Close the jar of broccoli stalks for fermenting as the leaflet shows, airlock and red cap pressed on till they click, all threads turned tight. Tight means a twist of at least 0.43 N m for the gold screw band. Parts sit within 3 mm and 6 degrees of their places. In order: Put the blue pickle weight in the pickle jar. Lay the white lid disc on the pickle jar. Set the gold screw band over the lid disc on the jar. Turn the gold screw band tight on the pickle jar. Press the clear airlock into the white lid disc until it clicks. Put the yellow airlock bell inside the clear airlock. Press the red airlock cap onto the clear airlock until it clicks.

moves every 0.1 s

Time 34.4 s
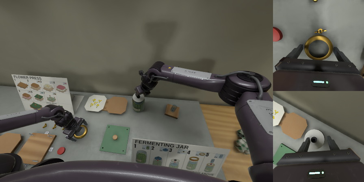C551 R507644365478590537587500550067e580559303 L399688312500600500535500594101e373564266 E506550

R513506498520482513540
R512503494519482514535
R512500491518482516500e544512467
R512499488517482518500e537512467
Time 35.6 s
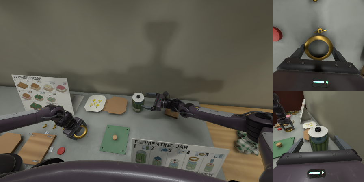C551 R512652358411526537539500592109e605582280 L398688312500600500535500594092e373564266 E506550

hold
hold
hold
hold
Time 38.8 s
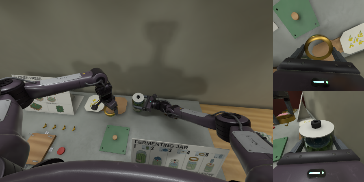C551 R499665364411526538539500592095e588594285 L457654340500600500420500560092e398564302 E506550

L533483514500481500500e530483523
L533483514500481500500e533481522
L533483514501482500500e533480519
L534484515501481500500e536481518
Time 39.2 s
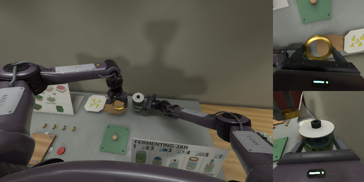C551 R498665363411526538539500592095e587593285 L472647346500600500406500535092e411555311 E506550

L534484515500481500500e538480516
L534485515500481500500e539480513
L534485516500481500500e539486510
L535487516500481500500
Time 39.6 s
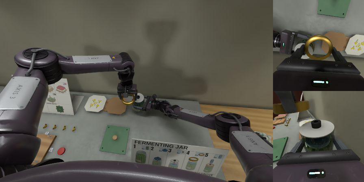C551 R498665363411526538539500592095e587593285 L486641354500600500400500506092e427547317 E506550

L535490517501482500500
L531498516501483500500
L526507513501485500500
L515513506500490500500
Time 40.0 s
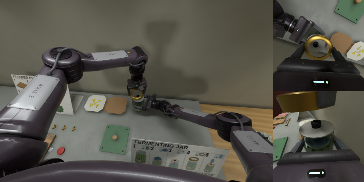C551 R498665363411526538539500592095e588593285 L500640361499600500402499480092e444549318 E506550

L505515501
L499512499501499499500
L498507498
L499503498
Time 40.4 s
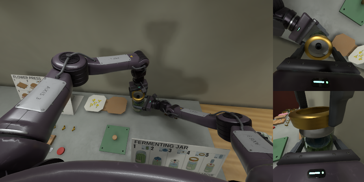C551 R498665363411526537539500592095e588593285 L501645362500600501403500476092e446553318 E506550

hold
hold
hold
hold
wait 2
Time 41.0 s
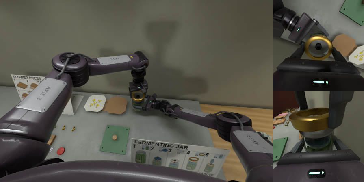C551 R498665363411526537539500592095e588593285 L502645362500600501403500476092e446553318 E506550

L499499497
hold
hold
hold
L500501500
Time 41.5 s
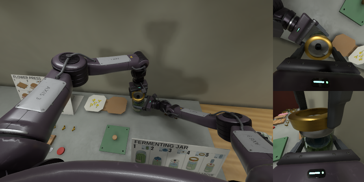C551 R498665363411526538539500592095e588593285 L501645362500600501403500476092e445553318 E506550

L500503501
L500505500
L499506499
L499507499500500500500
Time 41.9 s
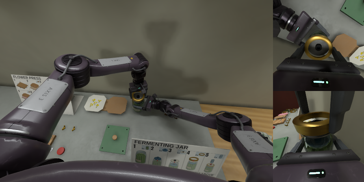C551 R498665363411526538539500592095e588593285 L501648362500600501403500476092e446554318 E506550

L499507499
L500506498
L500504498
hold
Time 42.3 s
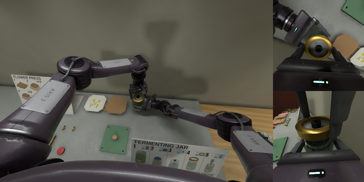C551 R498665363411526538539500592095e588593285 L502651362500600500403500476092e447556318 E506550

L499500498
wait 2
L499503498
L499506499500504500500
L500505499500522500500e510497500
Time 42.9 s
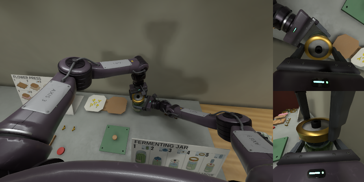C551 R498665363411526538539500592095e588593285 L502652362500600500402500479092e448557318 E506550

L500502499500542500500e511490500
L500502499500551500500
L501502500500553500500
L501502500500553500500
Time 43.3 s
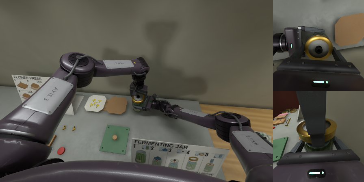C551 R498665364411526538539500592095e587594286 L502653363500600500411500546092e451553318 E506550

L501502500501554499500e509488499
L501502500501554499500
L501502499501554500500e507496499
L502502499500553500500e506503500
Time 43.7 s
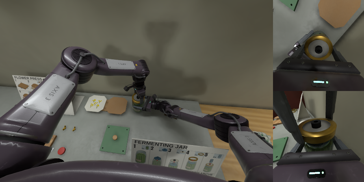C551 R498666364411526538539500592095e586594286 L502654363500600500472500596092e453549318 E506550

L502502499500553500500e505506499
L502502499501554499500e502504499
L502502498500554499500e503502500
L502502498500554499500e503502500
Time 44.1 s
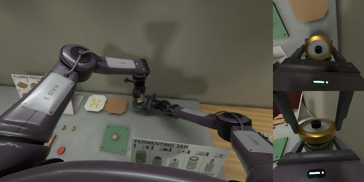C551 R499665364411526538539500592095e588593286 L503653362499600500549500587092e454547318 E506550

L502502498500554499500e502502501
L502502498500554499500e501504501
L502502498500553499500e502504500
L502502497500553499500e503502499
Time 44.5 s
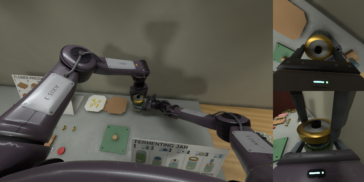C551 R499665364411526538539500592095e587594285 L502653362499600500597501526092e453547318 E506550

L501502497500554499500e501502500
L501502497500554499500e502503499
L501502497499554499500e502504500
L501502497499554500500e502507501
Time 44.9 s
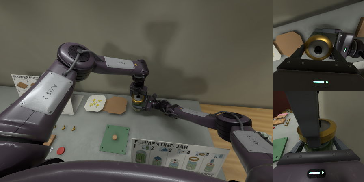C551 R498665363411526538539500592095e588593285 L502653362499600501586501449092e452546318 E506550

L501502497500550500500
L501502497500531499500e503504499
L501502497499512499500
hold
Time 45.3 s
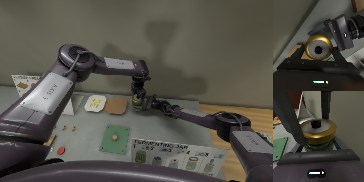C551 R498665363411526538539500592095e587593285 L501654362500600501553501415092e452547318 E506550

hold
L502502496500501500514
hold
hold
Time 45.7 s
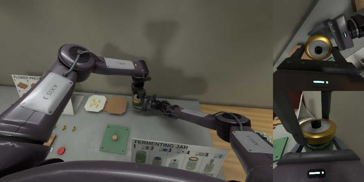C551 R498665363411526538539500592095e587594285 L502654362499600501552501415092e452547318 E506550

hold
hold
hold
L499498499500496500500
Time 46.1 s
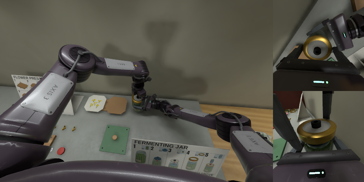C551 R498665363411526537539500592095e587593285 L502654361500600501553501415106e452547318 E506550

L499498499500479500500
L500499499500462500500
L501499499500454499500
L502499500501452499500
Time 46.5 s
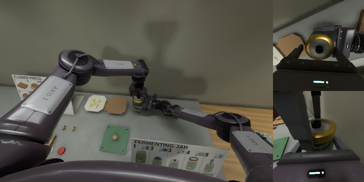C551 R499665363410525537538500593095e587594285 L501654361499600500590501456105e450551318 E506550

R498500499 L503499501501451499500
L503499500500451499500
L503498500501451499500
L502498500501451500500
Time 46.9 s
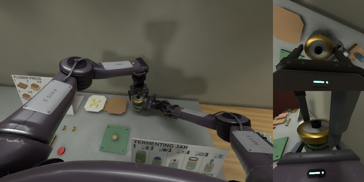C551 R498665363411526537539500592095e587593285 L502654362500600500596500526106e448556318 E506550

L499499500500451500500e501510498
L499500499500452500500e505503499
L499499499500452500500e506500500
L500498499500452500500
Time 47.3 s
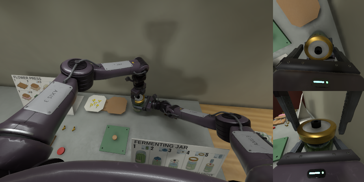C551 R498665363411525538539500592095e587594285 L502654362500600500554500584106e448558318 E506550

L499498500500452500500e504501499
L498499499500453500500e503499499
L499499499501453500500e504500500
L499499499500455500500e506501500
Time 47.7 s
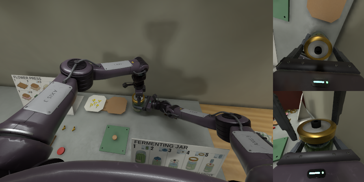C551 R498665363411525538539500592095e587594285 L502654362500600500485500599106e448558318 E506550

L499499499500472500500
L499499499500490500500
hold
L499499498500500500482
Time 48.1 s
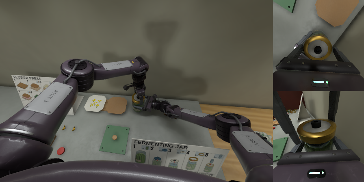C551 R498665363411525538539500592095e587594285 L502653363500600500469500595106e448559318 E506550

hold
hold
hold
hold
hold
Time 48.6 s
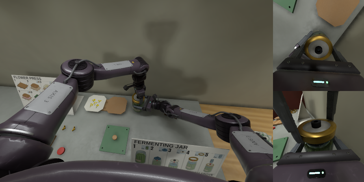C551 R498665363411525538539500592095e587594285 L502654362500600500469500595093e448559318 E506550

L498499500500504500493
L498499500500522500500
L498499500501541500504
L498499500501550500500
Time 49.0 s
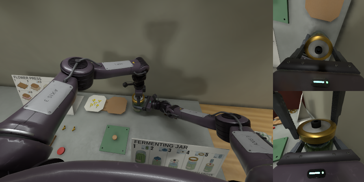C551 R498665363411525538539500592095e587594285 L502654362500600500509500600093e449557318 E506550

L498499500500552500500e509488500
L498500500500552500500
L498500500500552500500
L498500500500552500500
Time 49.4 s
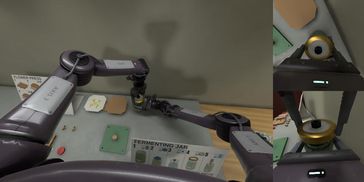C551 R498665364411525538539500592095e587594285 L502654362500600500577500564093e451551318 E506550

L498500501500552500500
L498500501500552500500
L498500501501553500500e505499499
L499500501501553500500
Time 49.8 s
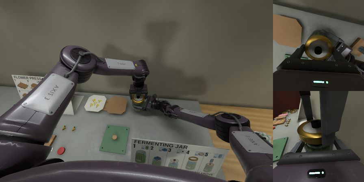C551 R498665364411525538539500592095e587594285 L502654362500600500600500492093e452548318 E506550

L499500501500552500500e504503501
L499500501501552499500e501505499
Re498499502 L499500501500552499500e502503500
L500500501500552500500e505504500
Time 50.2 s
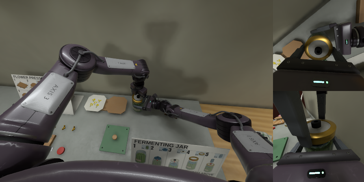C551 R498665364411525538539500592095e587594285 L502654362499600500565500424093e453547318 E506550

L500500501500552499500e503504500
L500500500500552499500e502503501
L500500500500551499500e503501500
L500500500500544499500e503503499
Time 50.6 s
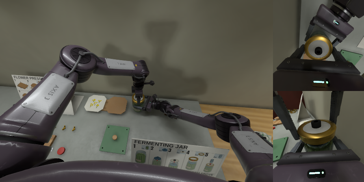C551 R498665364411525538539500592095e587594285 L502654362499600501496501400093e452547318 E506550

L500500500500535500500
L500500500499522500500
hold
hold
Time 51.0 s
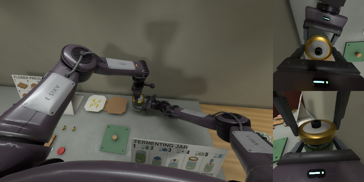C551 R498665364411525539540500592095e587594285 L502654363499600500472500404092e453547318 E506550

hold
L499500500501510499500e498508500
L499500500501517499504
L497500500500513500500
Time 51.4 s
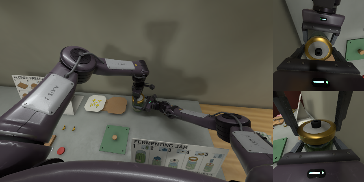C551 R498665364412525540542500591095e587594285 L502654362500600500462500408092e452548318 E506550

hold
L497500501
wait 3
R500500498500496499515 L497500501501505500514
hold
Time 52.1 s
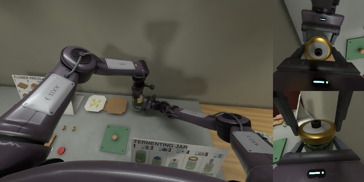C551 R498665364412526541542500591095e587594285 L502654362500600500461500408091e452548318 E506550

hold
hold
R499497500501497500500
hold
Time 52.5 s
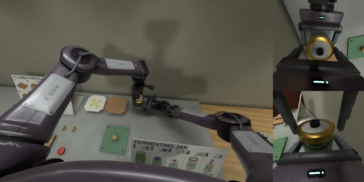C551 R498665363411526538540500592110e587593285 L502654362500600500458500409105e452548317 E506550

R499498498
hold
hold
hold
hold
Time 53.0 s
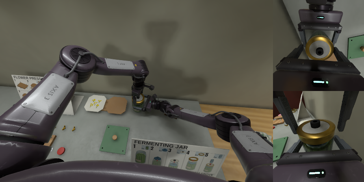C551 R498665363411526538539500592110e587593285 L502654363500600500457500410105e452548318 E506550

hold
R498498498
hold
hold
hold
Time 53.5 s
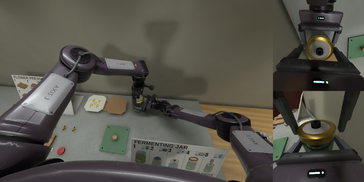C551 R498665363411526538539500592110e587593285 L502654362500600500457500410105e452548318 E506550

R506493496 L499490498
R514486493 L499481498
R523476489 L500474497498499497500
R530471486499501500500 L500472496496498493500
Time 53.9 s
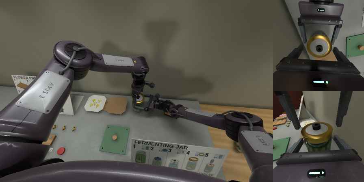C551 R504659360411526538539500592110e595588283 L502648362502600499457500410105e450543317 E506550

R533476490496510497500 L498474494494496489500
R531486494492520494460 L497479492492495486500
R530494496490524492460 L494482489491495485500
R532498497489525492460 L490485485491494485500
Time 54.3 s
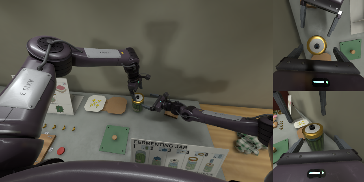C551 R518653358425537555561505579104e610579274 L501638359521597489463498407105e435541317 E506550

R533501495488525492460 L488490481491494485500
R534503494487525492500 L487495477491494486500
R534503492487524492500 L486499475491493486500
R535504490486524493500 L485504472490493486500
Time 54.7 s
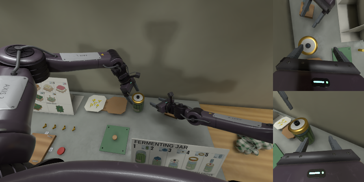C551 R534654355455557569586509549070e617574267 L496635350543588480472492404105e415546313 E506550

R534504489486525494500 L485509469490492487500
R534504488486525494500e502493501 L485513467490491488460
R534503487486525494500e500494504 L483517463490491489460
R534503486487525495500e497498506 L483520460491490491460
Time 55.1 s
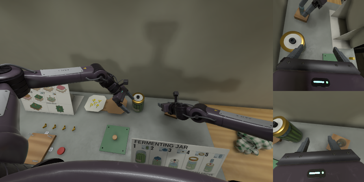C551 R549655351486574566599507512064e619571266 L489641336561575475482482403105e398556303 E506550

R534503485487526496500e495501509 L484523459492490494500
R534504485487526497500 L485524458493490496460
R532508489489525498500 L486525458495490499465
R528513494491523499500 L486525458497490501500
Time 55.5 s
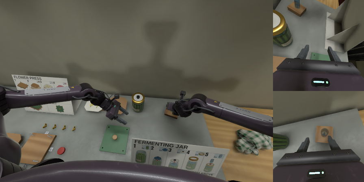C551 R564657345513584552596502473064e617572269 L483652318569568478496473404065e386563291 E506550

R518515501494514500500 L487524458499490503500
R508516505 L488524457500490505500
R502510503 L488523456501491506500
L488521455502491507500
